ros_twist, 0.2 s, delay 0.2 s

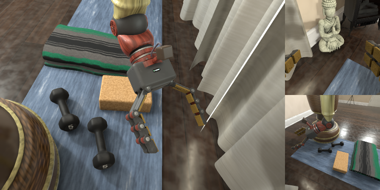R 455 -379 371, -19 -88 -44, -98 19 5, 132. Camera 235 -435 734, 50 40 -77, 74 -67 13

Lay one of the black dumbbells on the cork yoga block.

twist: {linear: {x: -0.032, y: 0.115, z: -0.116}, angular: {x: 0.43, y: -0.34, z: 0.03}}
gripper: {position: 0.109}
